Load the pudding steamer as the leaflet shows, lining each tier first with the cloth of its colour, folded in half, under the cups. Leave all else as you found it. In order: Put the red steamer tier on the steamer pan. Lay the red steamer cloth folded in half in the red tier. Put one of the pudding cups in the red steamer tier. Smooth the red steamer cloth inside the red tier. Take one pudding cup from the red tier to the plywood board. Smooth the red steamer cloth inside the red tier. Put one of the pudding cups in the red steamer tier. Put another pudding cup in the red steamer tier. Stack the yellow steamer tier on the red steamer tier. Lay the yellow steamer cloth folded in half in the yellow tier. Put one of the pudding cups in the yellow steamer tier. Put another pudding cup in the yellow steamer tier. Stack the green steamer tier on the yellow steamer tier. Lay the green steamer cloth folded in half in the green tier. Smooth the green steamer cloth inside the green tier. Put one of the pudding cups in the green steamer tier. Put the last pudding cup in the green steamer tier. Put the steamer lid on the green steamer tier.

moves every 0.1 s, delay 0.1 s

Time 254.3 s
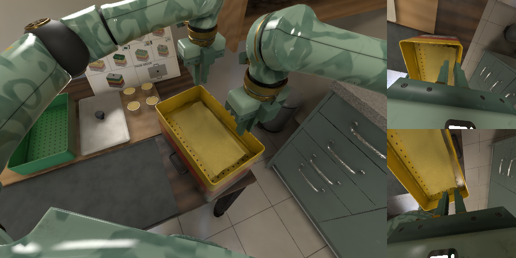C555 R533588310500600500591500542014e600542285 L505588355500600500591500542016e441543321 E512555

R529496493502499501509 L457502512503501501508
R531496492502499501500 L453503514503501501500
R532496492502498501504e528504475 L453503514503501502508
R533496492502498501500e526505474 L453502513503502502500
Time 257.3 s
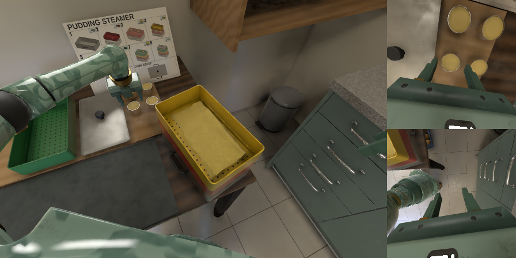C555 R596582296491598515584500554050e638542227 L438632376494599516593500536064e404568305 E512555

L499514500
L499513499
L499511500
L499509500
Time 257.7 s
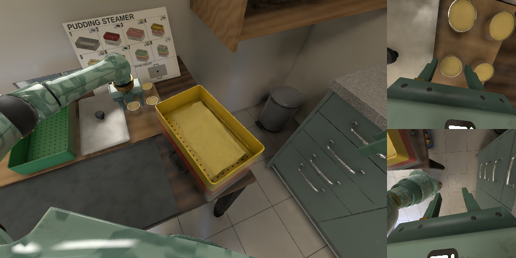C555 R596582296491598515584500554050e638542227 L438639376494599516593500536064e406570305 E512555

L500506500
hold
hold
L500500499500500500488
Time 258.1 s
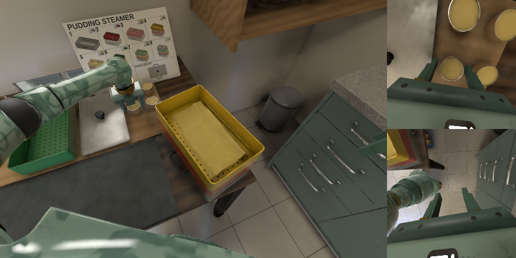C555 R596582296491598515584500554050e638542227 L438642376494599516593500536064e407571305 E512555

hold
hold
hold
L500499500500500500489
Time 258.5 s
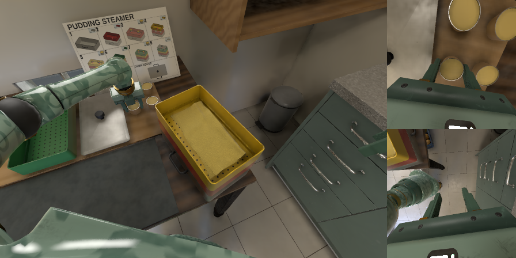C555 R596582296491598515584500554050e638542227 L438642376494599516593500536052e407572305 E512555

hold
hold
hold
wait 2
L500490499
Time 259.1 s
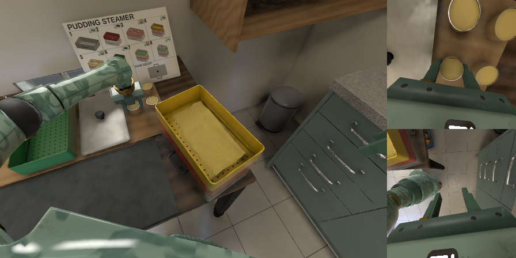C555 R596582296491598515584500554050e638542227 L438642376494599516593500536050e407572305 E512555

L500479499
L499467500
L499459500
L500456499
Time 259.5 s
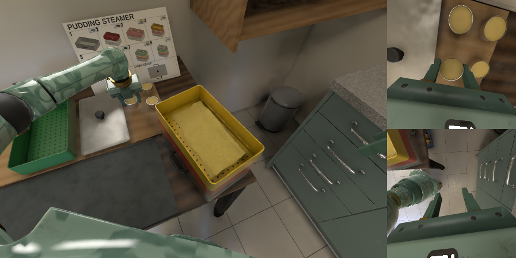C555 R596582296491598515584500554050e638542227 L438631376494598516593500536050e404568305 E512555

L500454500
L499454500
L500455500
L500455500
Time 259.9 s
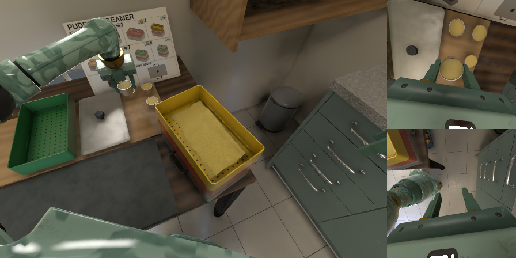C555 R596582296491598515584500554050e638542227 L438611376494598516593500536050e401560306 E512555

L500456499
L504461496
L510468491500501500500
L519480484500502500500
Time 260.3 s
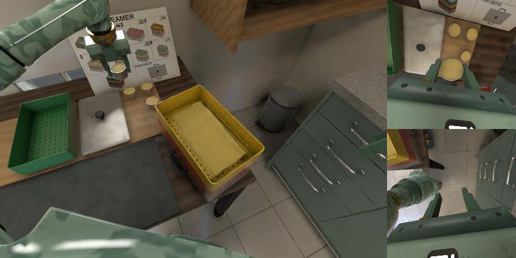C555 R596582296491598515584500554050e638542227 L439593375494598516593500536050e400552308 E512555

L527490478500502500500
L532496474499502500500
L534499472499502500500
L535500471499503500500
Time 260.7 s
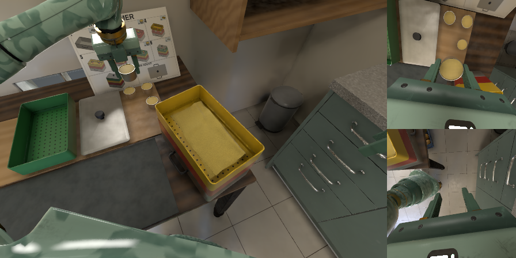C555 R596582296491598515584500554050e638542228 L451589365494598517595500533050e400549309 E512555

L535500471499503500500
L535499472500503500500
L535499472500503500500
L535500471499502499500
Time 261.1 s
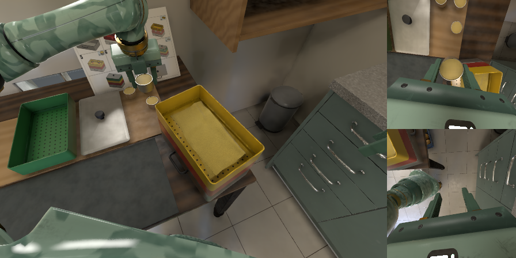C555 R596582296491598515584500554050e638542228 L467589353495598517596500528050e404547311 E512555

L535500471499502499500
L535499472500503500500
L535499472500503500500e525498510
L535499472500503499500
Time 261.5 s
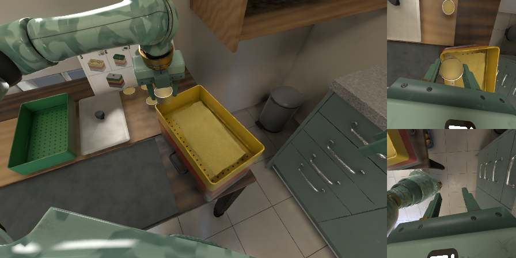C555 R596582296491598515584500554050e638542228 L483589340495598517597500525050e413545316 E512555

L534500472500503499500
L534499472499503500500
L534499472499502500500
L534499473500502500500e535497506
